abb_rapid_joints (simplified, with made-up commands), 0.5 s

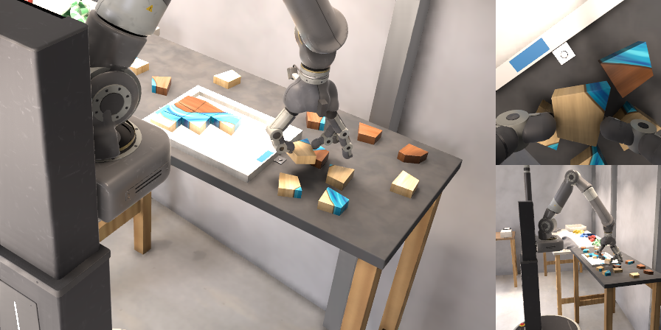R joints 24 25 -3 121 -8 39 -1, 461 -206 71, 0 -1 -100, 79 -61 0, 40, tips 0 -33 159, 30 94 176, 0 30 160, -30 95 177. Torso joints 770. Base. Camera -679 -729 926, 70 40 -59, 55 -83 9
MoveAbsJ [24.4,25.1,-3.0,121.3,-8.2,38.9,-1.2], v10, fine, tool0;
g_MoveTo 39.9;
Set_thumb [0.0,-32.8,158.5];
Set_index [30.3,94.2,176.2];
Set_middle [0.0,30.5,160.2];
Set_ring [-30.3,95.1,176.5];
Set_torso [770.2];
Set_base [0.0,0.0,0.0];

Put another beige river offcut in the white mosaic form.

MoveAbsJ [14.7,20.9,2.9,128.7,-10.9,35.5,-1.5], v300, fine, tool0;
g_MoveTo 24.9;
Set_thumb [0.0,-25.7,155.9];
Set_index [30.3,94.3,176.1];
Set_middle [0.0,19.9,156.6];
Set_ring [-30.3,95.0,176.6];
